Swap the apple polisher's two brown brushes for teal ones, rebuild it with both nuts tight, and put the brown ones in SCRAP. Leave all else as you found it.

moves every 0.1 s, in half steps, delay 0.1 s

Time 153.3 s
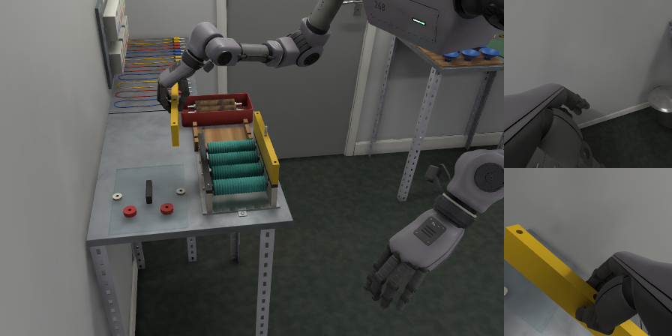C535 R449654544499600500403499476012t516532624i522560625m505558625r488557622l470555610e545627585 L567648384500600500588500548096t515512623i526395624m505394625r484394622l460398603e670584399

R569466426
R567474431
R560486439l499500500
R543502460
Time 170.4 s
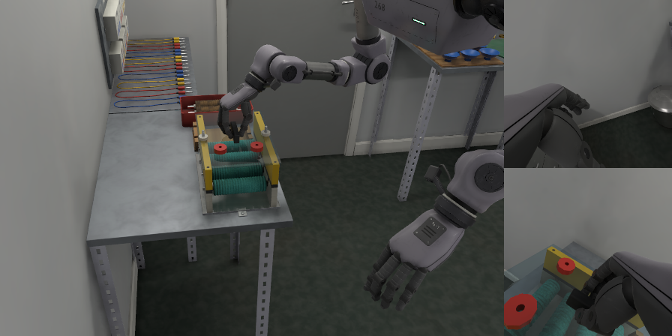C535 R490664527501598479404495474016t516530624i522561626m505560625r488559622l470557609e589629572 L567648384500600500588500548096t515512623i526395624m505394625r484394622l460398603e670584399

Rt499491500i501510499m500510500r499510500l498509500
Rt499494501i501507500r499509500l498509500
Rt500498500l498507500
hold
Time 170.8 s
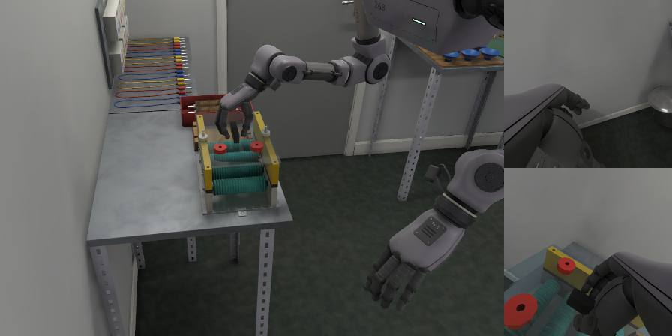C535 R490664527501598479404495474033t515522624i523571626m505570625r487570622l467569609e589629572 L567647384500600500588500548096t515512623i526395624m505394625r484394622l460398603e670584399

Rt500501500
hold
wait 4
R500498500 L500498500
R500488500e501488502 L500488500e499486498
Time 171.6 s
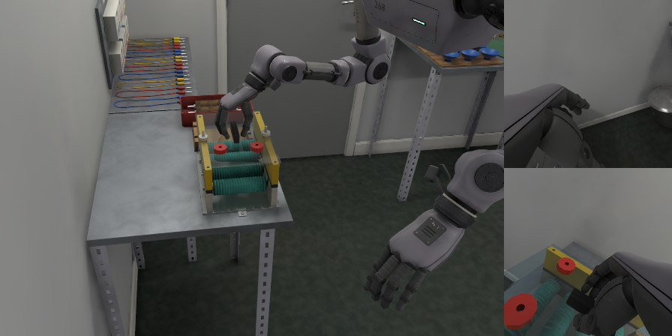C535 R490664527501598479404495474032t515523624i523571626m505570625r487571622l467571609e589629572 L567647384500600500588500548096t515512623i526395624m505394625r484394622l460398603e670584399

R500470500e501470502 L500472500e501474502
R498456501e500458500 L500456500e499444490
R500452500e500456500 L502450499e495416474
R499454498e500456500 L502454499e499438488
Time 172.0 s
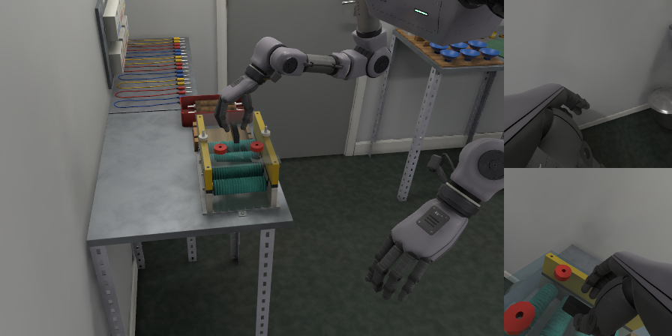C535 R490656527501598479404495474032t515523624i523571626m505570625r487571622l467571609e589622572 L567639384500600500588500548096t515512623i526395624m505394625r484394622l460398603e669573396

R500466500e502460499 L500466500e504492524
R499482502 Le505514526
L500496500
hold
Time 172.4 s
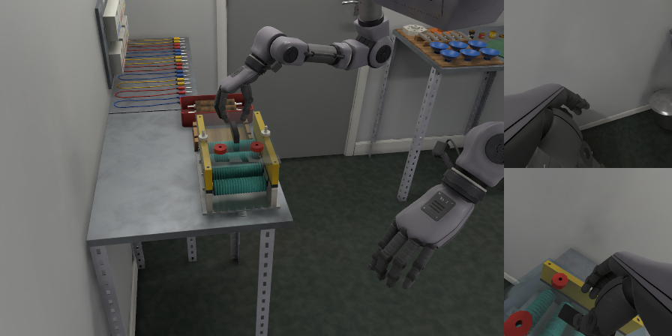C535 R490652527501598479404495474032t515523624i523571626m505570625r487571622l467571609e589617572 L567635384500600500588500548096t515512623i526395624m505394625r484394622l460398603e670571399

hold
hold
hold
Rt500496501i501505501m500496498r500499499
Rt500486502i502516502m500483486r501488493l501494499
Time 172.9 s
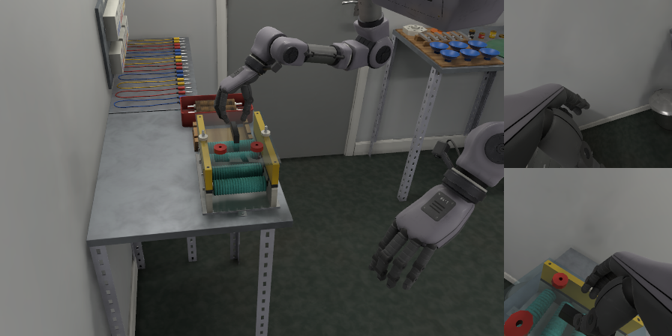C535 R490651527501598479404495474032t515523624i523571626m505570625r487571622l467571609e589617572 L567635384500600500588500548096t515512623i526395624m505394625r484394622l460398603e669571398

Rt500474501i503527501m500477470r502473476l504480490
Rt500470498i503527498m500480457r502471456l506466469
Rt500478496i502517496r501483458l505474459
Rt500489497m500497484r500497471l501491465
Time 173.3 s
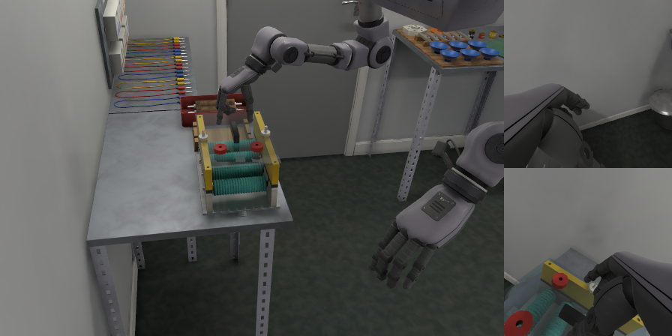C535 R490651527501598479404495474062t515495625i525600626m505544586r489540586l473541588e589617572 L567635384500600500588500548096t515512623i526395624m505394625r484394622l460398603e669571398

Rm500499494r500500490l500499483
Rm500500496r500501495l500500494
Rl500500497
hold
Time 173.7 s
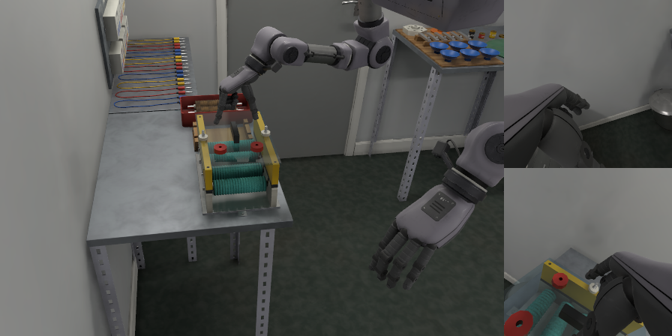C535 R490651527501598479404495474069t515488623i525601626m505543575r489540567l473537562e589617572 L567635384500600500588500548096t515512623i526395624m505394625r484394622l460398603e669571398

R499500498500498500500t500507502i500501500
R499502496501494502500t500511502i500497500
R496502493502488501500t500513501i499493500
R494504491502480501500t500512500i499491500
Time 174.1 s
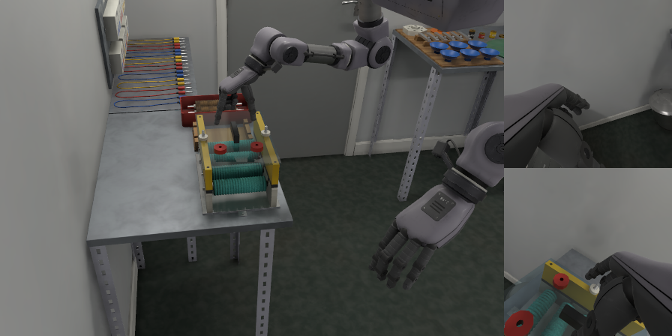C535 R490652526501598479405494469056t515498625i525596626m505543575r489540566l473537560e588617572 L567635384500600500588500548096t515512623i526395624m505394625r484394622l460398603e669571398

R493504487503476503500t500509499i499491499
R493504487503474503500t500509500i499491500
R492502484505474503500i499491500
R490502486505474503500t500505500i499491500
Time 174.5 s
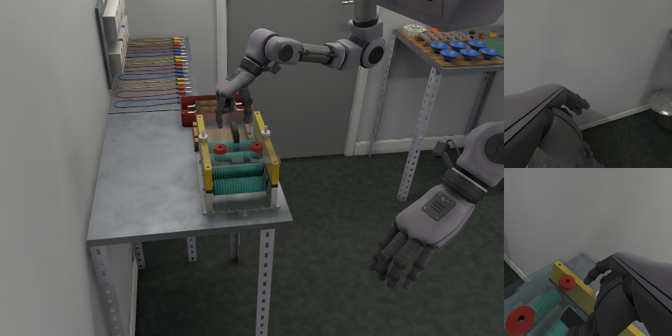C535 R488653524502598482412494453039t515510624i524585626m505543575r489540566l473537560e582618574 L567635384500600500588500548096t515512623i526395624m505394625r484394622l460398603e669571398

R492504486503474503500t500503500i500497500
R494504487503474503500t500502500i500496500
R492504486503474503500t500502500
R492502484503476503500t500502500
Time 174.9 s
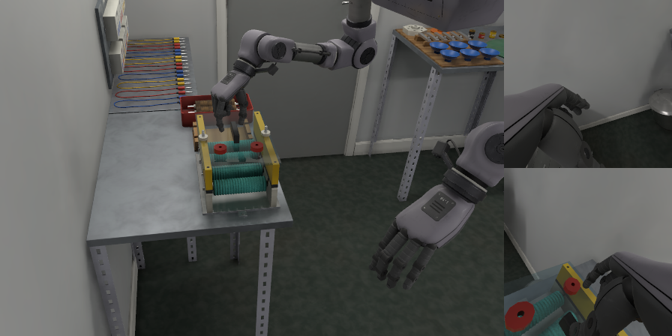C535 R487653521503599486423493437033t515513624i523579626m505543575r489540566l473537560e577619575 L567635384500600500588500548096t515512623i526395624m505394625r484394622l460398603e669571398

R492504486504476501500t500504500i499494499m500500499l500500499
R493504487504474501500t500501500i500500499
R493504487505474503500
R492504486503474503500i500503500
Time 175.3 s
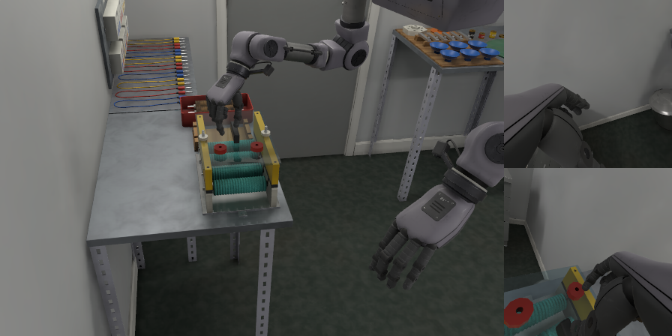C535 R485654518504599489435494424030t515515624i523577625m505543574r489540566l473537559e571620575 L567635384500600500588500548096t515512623i526395624m505394625r484394622l460398603e669571398

R494504485503474503500
R492502486503476503500
R492504486505474503500
R492504486504474501500
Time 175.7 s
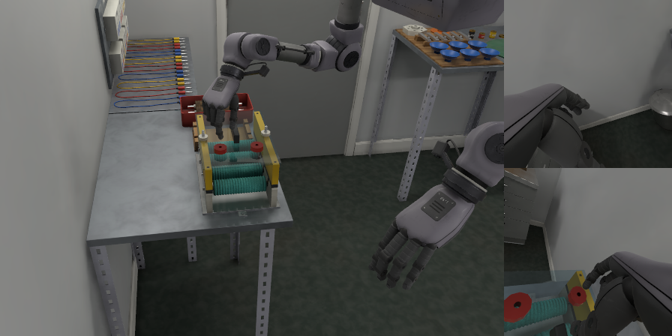C535 R484655515503600493450495413031t515514624i523578625m505543574r489540566l473537559e565621573 L567635384500600500588500548096t515512623i526395624m505394625r484394622l460398603e669571398

R492504486503474503500
R493504487503474503500
R494504485503476503500
R492504486505476503500
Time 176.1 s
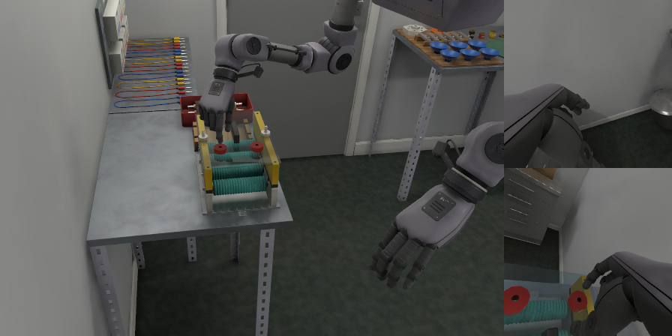C535 R482656512502600496467497406031t515514624i523578625m505543574r489540566l473537559e560621570 L567635384500600500588500548096t515512623i526395624m505394625r484394622l460398603e669571398

R492504486505474503500
R492504486505474503500
R494502487502476501500
R495502489502480501500
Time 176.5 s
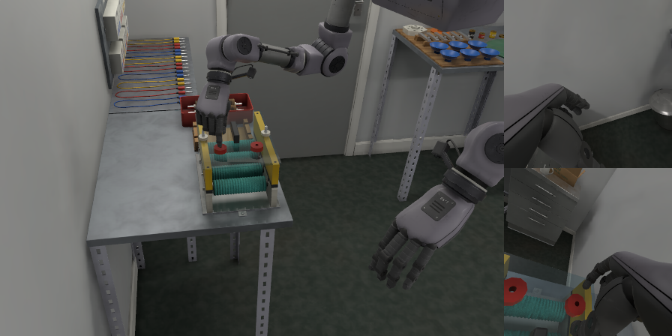C535 R481657509500600499485499401031t515514624i523578625m505543574r489540566l473537559e555621565 L567635384500600500588500548096t515512623i526395624m505394625r484394622l460398603e669571398

R496502493502486501500
hold
hold
hold
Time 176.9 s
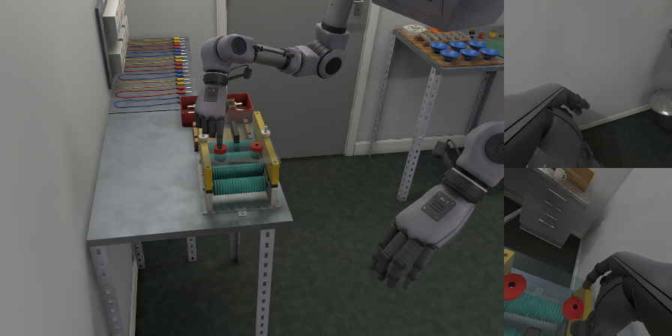C535 R480657509500600500491500400031t515514624i523578625m505543574r489540566l473537559e553621563 L567635384500600500588500548096t515512623i526395624m505394625r484394622l460398603e669571398

hold
R500514500t500503500i500498500
R499530498t500505500i500496500
R499536498t500505500i500496500
R499532498t500505500i500496500
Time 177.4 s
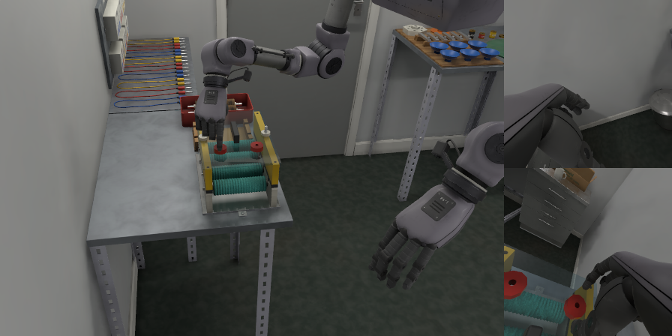C535 R480661508500600500491500400026t515518624i523575625m505543574r489540566l473537559e553622562 L567635384500600500588500548096t515512623i526395624m505394625r484394622l460398603e669571398

R500520500t500504500i500496500
Rt500504500i500496500
Rt500504500i500496500
Rt500505500i500496500
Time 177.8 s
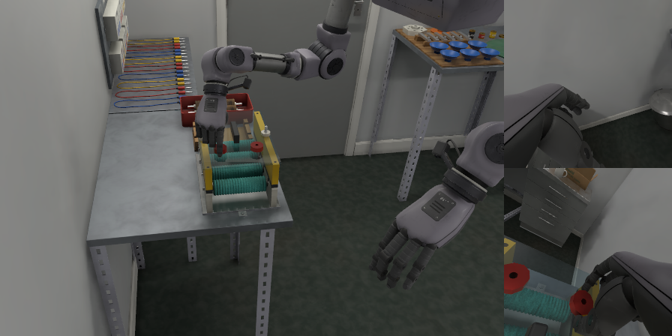C535 R480664508500600500491500400019t515522625i523570625m505543574r489540566l473537559e554622562 L567635384500600500588500548096t515512623i526395624m505394625r484394622l460398603e669571398

Rt500501500i500496500
R500496500t500504499
R500486500t501510498i499492498m500500497r500500497l500501498
R499472502500498500500t501515496i499488496l500500497
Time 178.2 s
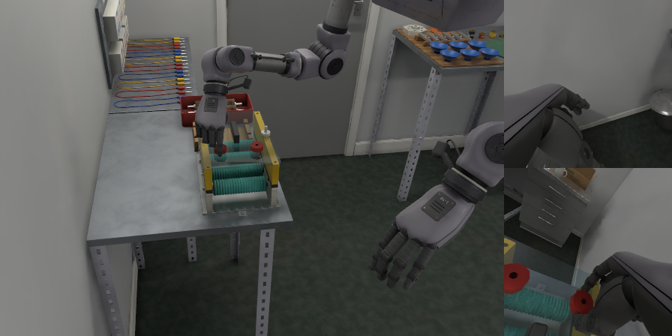C535 R480664508500600500491500400017t515524625i522569626m505543574r489540566l473537559e554622562 L567635384500600500588500548096t515512623i526395624m505394625r484394622l460398603e669571398

R492460510500492500500m500500497r500500497
R483458521500482500500t503515496i499486496m500500497r500500497l500500498
R473472532500474500500t503514497m500500497r500500497l500500498
R469490539500468500500m500500497r500500497l500500498
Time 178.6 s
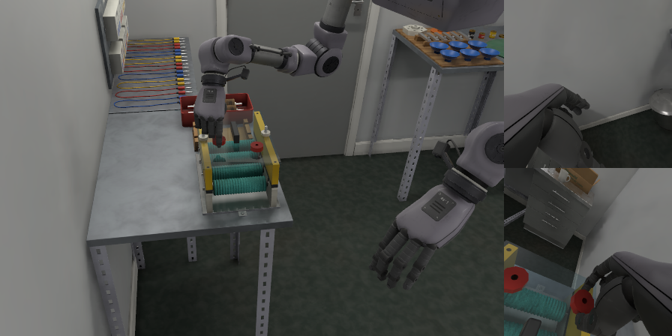C535 R478656511499600500499500400015t514526624i522568625m505543569r489540562l473538556e547620568 L567635384500600500588500548096t515512623i526395624m505394625r484394622l460398603e669571398

R468502544499464498500m500500497r500501497l500500498
R468504542499464498500
R468502542500466500500t504514497m500500497r500501497l500501498
R471502539500468500500
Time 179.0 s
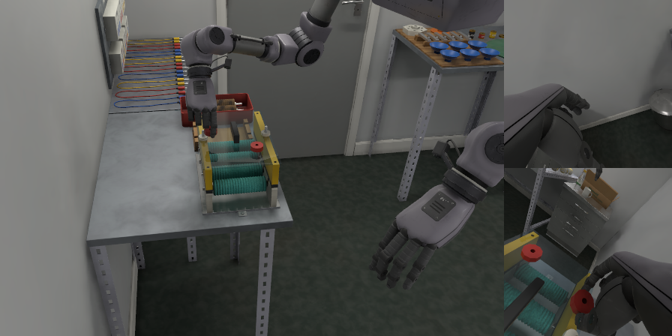C535 R471656520500600500524500403015t514526624i522568625m505543566r488541558l473538553e535615574 L567635384500600500588500548096t515512623i526395624m505394625r484394622l460398603e669571398

R477502531500476500500
R485500521500484500500m500501498r500501499l500501499
R492500510500490500500
hold
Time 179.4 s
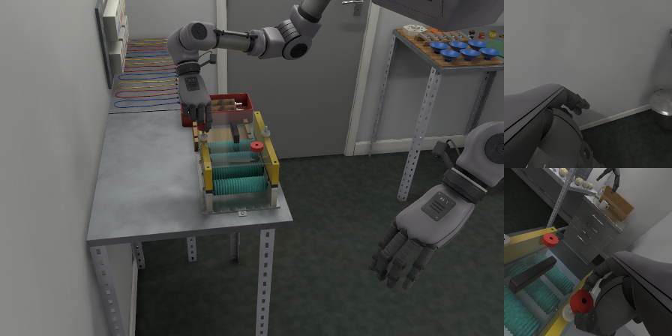C535 R467656525500600500539500408015t515526624i522568625m505544563r488542556l472539552e529613576 L567635384500600500588500548096t515512623i526395624m505394625r484394622l460398603e669571398

hold
R500500500
hold
R498500501501500498500
R498502501501500496500
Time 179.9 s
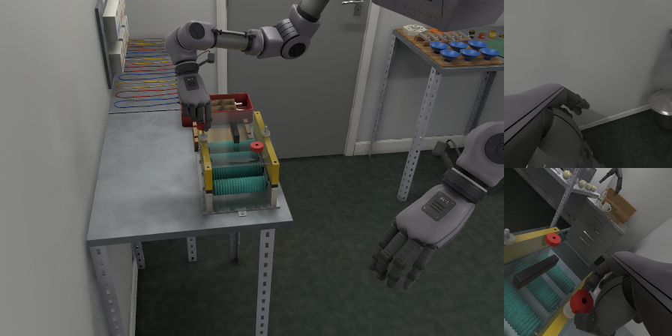C535 R467657526500600500540500408016t515526624i522568625m505544563r488542556l472539552e529613575 L567635384500600500588500548096t515512623i526395624m505394625r484394622l460398603e669571398

R498506501
R501510502
R500512500
R500512500
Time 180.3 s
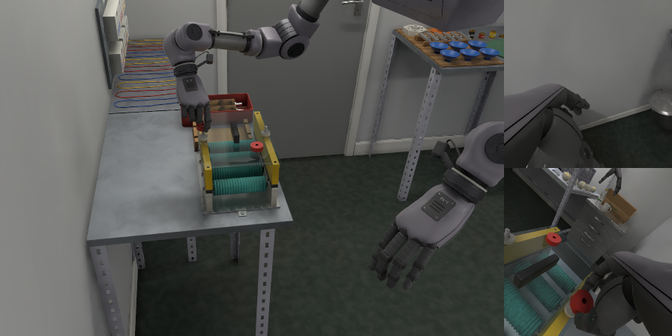C535 R467658526502600500540499408016t515526624i522568625m505544563r488542556l472539552e528613574 L567635384500600500588500548096t515512623i526395624m505394625r484394622l460398603e669571398

R500512500
R500512500
R500512500
R500508500
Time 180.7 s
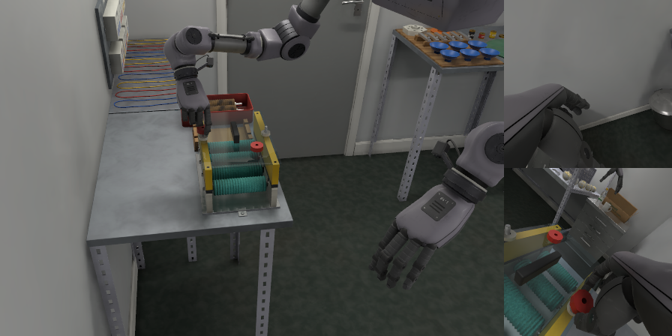C535 R467661526502600500540499408016t515526624i522568625m505544563r488542556l472539552e528613573 L567635384500600500588500548096t515512623i526395624m505394625r484394622l460398603e669571398

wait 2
Rt502509498i499490498
Rt501502500i500498500
Rt500499500i500501500
hold
Rt500499500i500501500
Rt500499500
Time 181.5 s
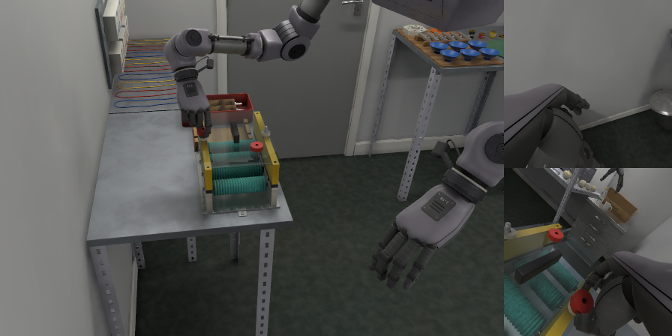C535 R467661526502600500540499408019t515524624i523571626m505544563r488542556l472539552e529613573 L567635384500600500588500548096t515512623i526395624m505394625r484394622l460398603e669571398

Rt500496500i500503500
Rt501492500i501508500m500499504r500499504l500499503
Rt501492500m500499506r500498506l500499505
Rt500495500i500504500m500501507r500498506l500498505
Rm500500506r500499506l500499504
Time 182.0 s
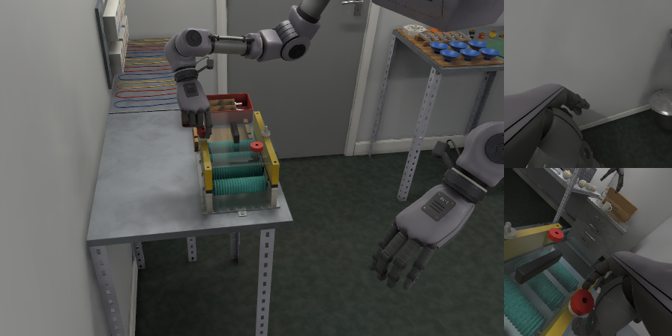C535 R467661526502600500540499408029t515516624i523578626m505543567r489541561l473538555e529613573 L567635384500600500588500548096t515512623i526395624m505394625r484394622l460398603e669571398

Rm500500505l500500503
Rr500500503l500500502
Rm500500502
R507500496
